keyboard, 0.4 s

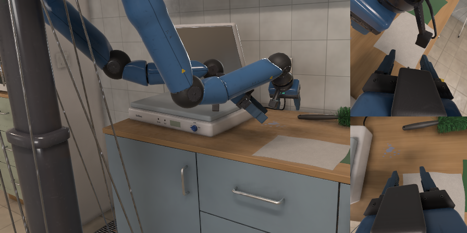R 379 356 1282, 30 75 58, 89 0 -46, 58. L 265 357 1185, 70 70 -16, -22 0 -98, 69. Camera 485, -2 28 96, 100 7 0

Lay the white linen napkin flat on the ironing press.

R> f3 L> d10 f4 s12
